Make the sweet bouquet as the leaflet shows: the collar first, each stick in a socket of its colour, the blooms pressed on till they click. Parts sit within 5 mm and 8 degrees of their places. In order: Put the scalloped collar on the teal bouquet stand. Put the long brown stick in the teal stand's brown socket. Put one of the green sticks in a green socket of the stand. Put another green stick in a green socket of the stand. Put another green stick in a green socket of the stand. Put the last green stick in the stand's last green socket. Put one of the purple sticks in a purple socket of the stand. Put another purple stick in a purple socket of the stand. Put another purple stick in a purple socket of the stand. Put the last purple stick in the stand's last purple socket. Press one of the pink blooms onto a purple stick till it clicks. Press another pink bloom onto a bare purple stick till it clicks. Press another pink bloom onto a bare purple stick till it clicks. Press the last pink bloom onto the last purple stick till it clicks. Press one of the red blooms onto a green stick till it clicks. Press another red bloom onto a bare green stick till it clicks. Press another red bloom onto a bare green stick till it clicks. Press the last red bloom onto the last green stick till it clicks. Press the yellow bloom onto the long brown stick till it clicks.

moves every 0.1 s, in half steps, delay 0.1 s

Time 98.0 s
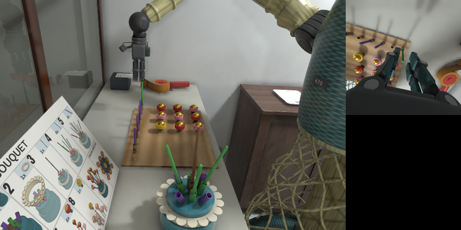C527 R465589522500600500496500600026e555471573

R500520500498500498500
R500538502e487524502
R502548502
R502546500
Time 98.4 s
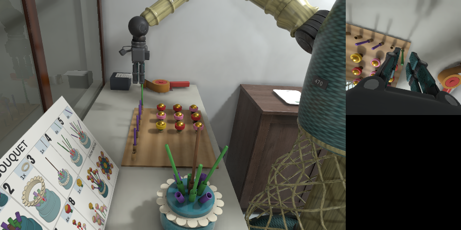C527 R464594522501600500496500600026e554473572

R502526498
hold
R500498498
R500500500500500500474
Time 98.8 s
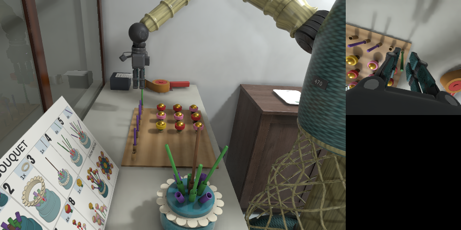C527 R465599522501600500496500600026e551476572

R500500500
hold
hold
hold
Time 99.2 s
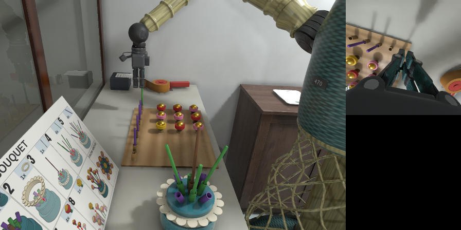C527 R464599522501600500496500600007e551476572

hold
R500496498
R500480498
R500460498
R503444494e521484510
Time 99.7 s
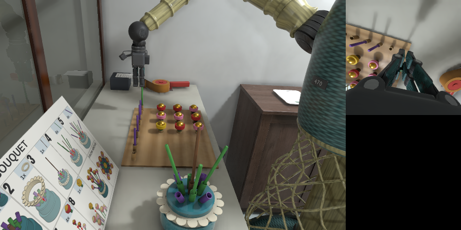C527 R464597522501600500496500600007e552475572

R505436487
R513438464
R522442435498500500500
R528450414e500466478
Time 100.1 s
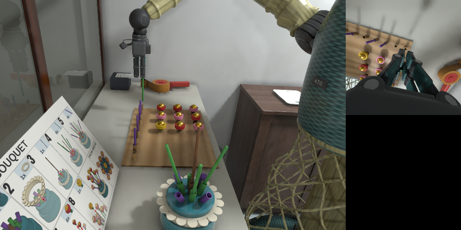C527 R466584517501600499496501600007e556469572

R532456404496498499500e495470475
R534466403494498499500e491472470
R535470401492500499500e490474468
R535474401492500499500e488476467
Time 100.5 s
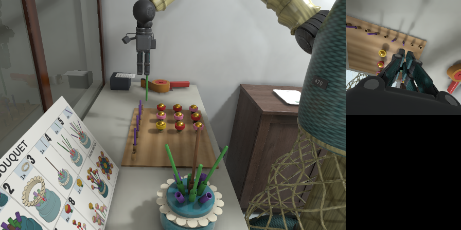C527 R473575497500600497496503600007e555462566

R535474397492500499500e486476465
R537478397492500499500e486478465
R537480399492500501500e486480465
R537482397490500500500e485482463
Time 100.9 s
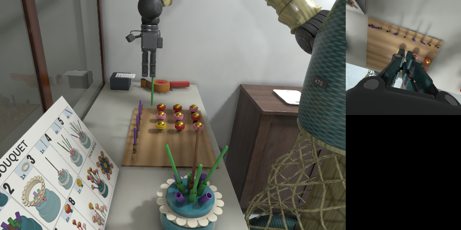C527 R481570475501600492496508600007e553456558

R537482397490500500500e483484460
R538484395490500498500
R537486397488500498500
R537488397488500500500e480486454
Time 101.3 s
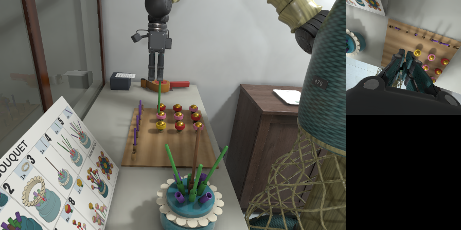C527 R489566453501599486496514599007e549451548

R535488397490500500500e479488449
R538490395490500500500e478488443
R538492395490500500500e479488439
R535492397492500501500e479486435
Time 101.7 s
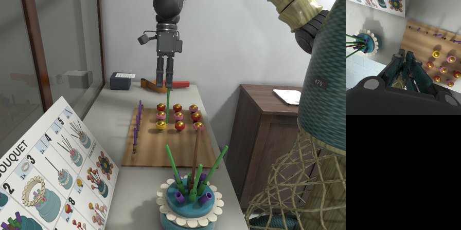C527 R496564434501598481496519598007e545447536

R536494395492500499500e479488429
R536496395492500499500e481488425
R536498395492500499500e482488421
R534498394e483490417
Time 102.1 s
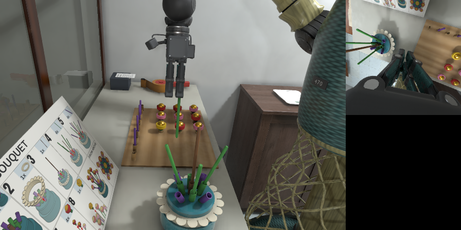C527 R505563409501597476496524597007e541444520

R533500398496500501500e485492416
R529508408496500501500
R524512423
R513518452
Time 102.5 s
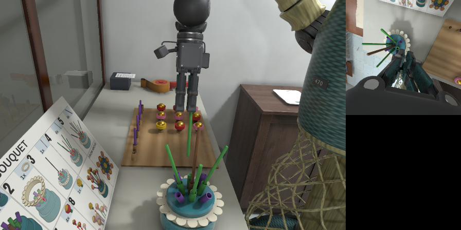C527 R512564388501596474496526596007e538441502

R504520476
R499518492
R499512496
R501506496
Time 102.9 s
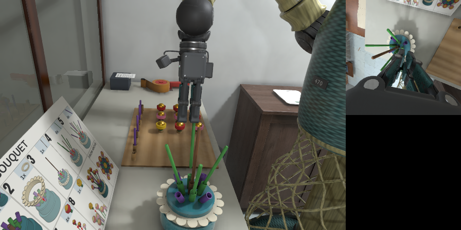C527 R513567383501596473496527596007e536442493

hold
hold
hold
hold
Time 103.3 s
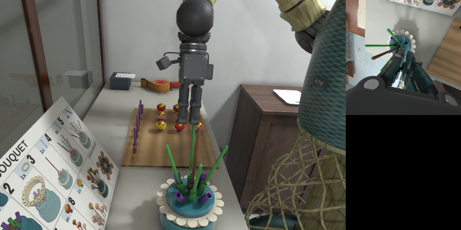C527 R513568383501596473496527596007e536442493

R500500500
R500502502
hold
hold
hold
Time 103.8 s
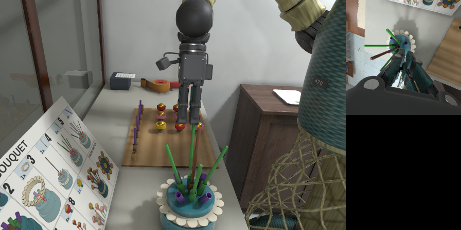C527 R513568383501596473496527596007e536442493

R503508496500500498500
R503516496
R501520494e489516496
R501520494e489516494
R501524494e490512486
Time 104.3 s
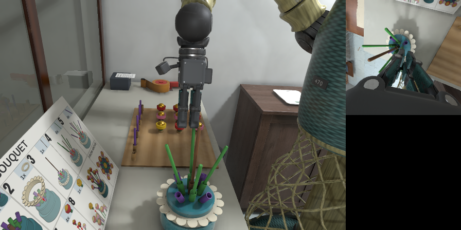C527 R513571382502596473496527596007e534444492

R501528492e489510480
R502532490e490510478
R500528490e492510478
R501516496e496506487
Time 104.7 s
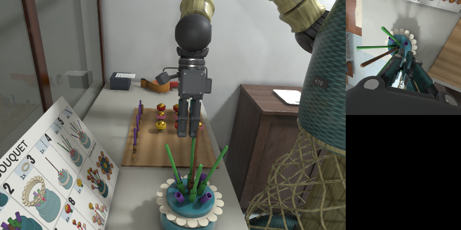C527 R513577381502596473497527596007e532447488

R500504500e501502496
Re500500498
hold
R500500498500498500519
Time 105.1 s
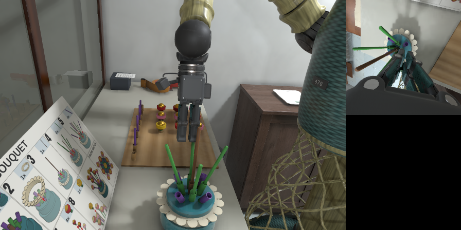C527 R513579380502596473496527596007e532448487

hold
hold
hold
R500496500
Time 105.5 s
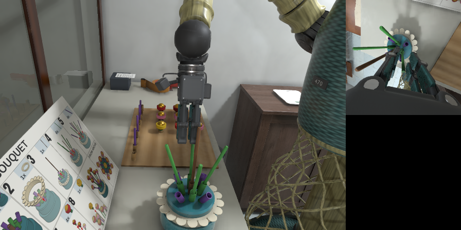C527 R513579380502596473496527596026e531448487

R501480506
R500464512
R495460517
R487466524
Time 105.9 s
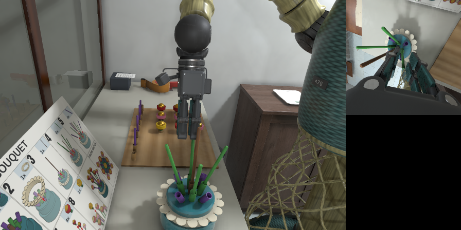C527 R513575382502596473496527596026e533446490

R468484543502500498500
R450504564506502499500e492516553
R435520577510500500500e489524549
R430530581512500500500e489524537
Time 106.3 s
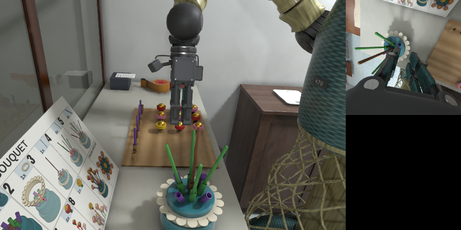C527 R507571391502597474496526597026e533446500

R431536579516500503500e489522526
R429538578518500503500
R431542579518500501500
R431546579518500501500
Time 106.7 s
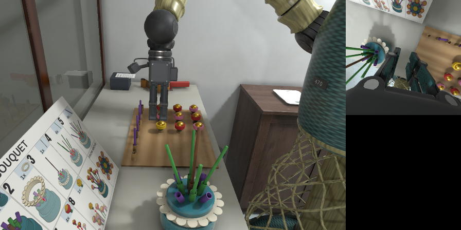C527 R491579408502599484496516599026e530452507

R429548576518500503500e482526499
R434550573516502503500e479530502
R439554568512502502500e479534504
R446554559510500502500e481536505
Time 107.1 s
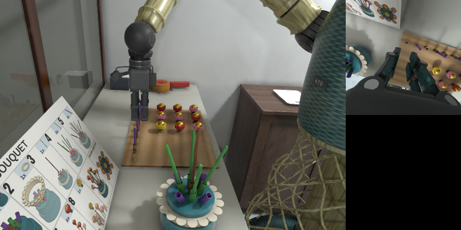C527 R478588423501600495496505600026e526458508

R464548538
R482538519
R495522505
R500512500
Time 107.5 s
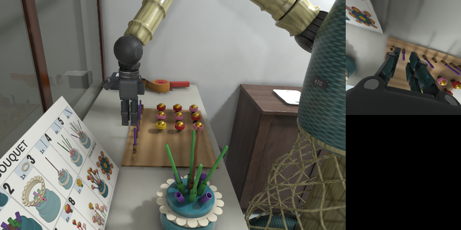C527 R468599434501600500496500600026e523465509

R500506498
hold
hold
hold
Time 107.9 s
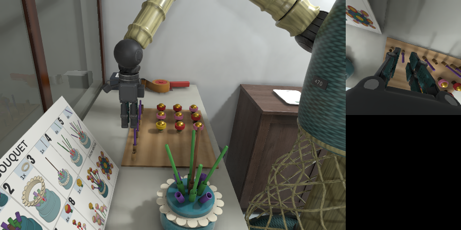C527 R468601434500600500496500600026e522466508

R501518504
R501540508
R501550506e485528495
R500546500e485528493
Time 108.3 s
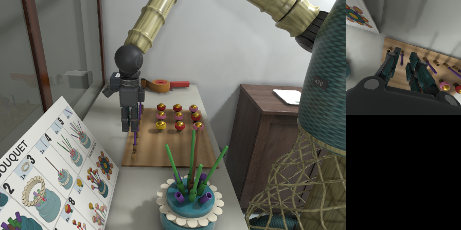C527 R468607435500600500496500600026e521468507

R502528498
hold
hold
R502500500500500500474
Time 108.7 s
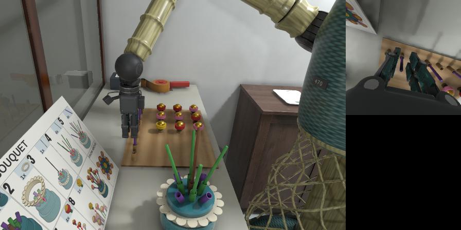C527 R468612435500600500496500600026e519472506

hold
hold
hold
R500496498
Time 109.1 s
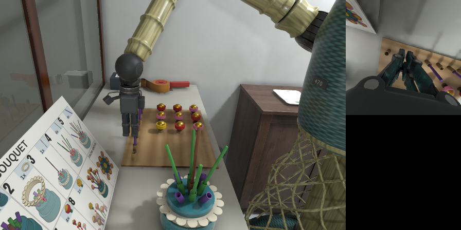C527 R468612435500600500496500600007e519472506

R500480500
R500460498
R501438494
R503426486e521464510
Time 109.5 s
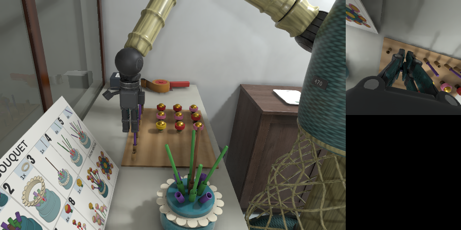C527 R468606435500600500496500600007e520469507

R509426461503500496500e516466489
R516432436505500495500e508472459
R518440414510500492500e502478433
R520448404512500490500e497490418
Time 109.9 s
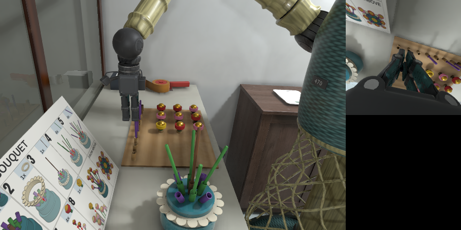C527 R470590425503600503496498600007e524462504

R520460400512500488500e494498409
R520466400512500488500e493506403
R521472398515500486500e494514399
R521474396515500486500e495522393
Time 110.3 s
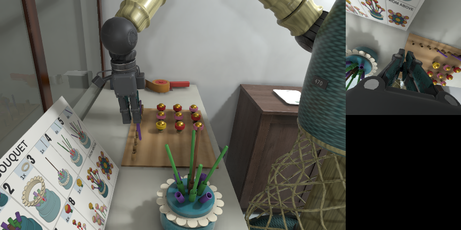C527 R474582407510599511496489599007e523460485

R521478394515500486500e498528390
R523482395515500484500e500536388
R525486397515500484500e504542389
R525490397515500486500e508548390
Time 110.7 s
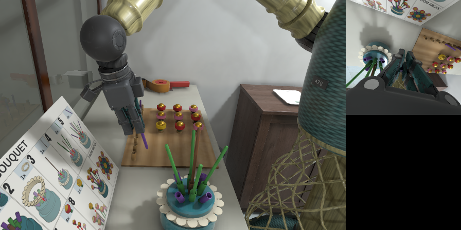C527 R480577381523594524493477597007e523466461

R529492396514500488500e512552390
R531496398512500490500e516554393
R537504401510500490500e521556398
R540512406510500492500e525556407
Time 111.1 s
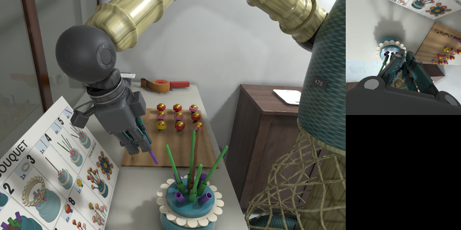C527 R486575359531589533491468594007e525477437

R540524424e519548428
R537534452502500498500e512532457
R528534483e503518484
R516528503e496506501
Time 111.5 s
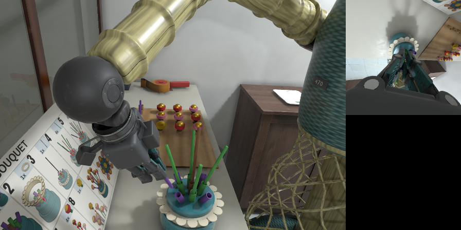C527 R494581344534586537489464593007e529488421

R509522508
R505512507
R504506503
hold
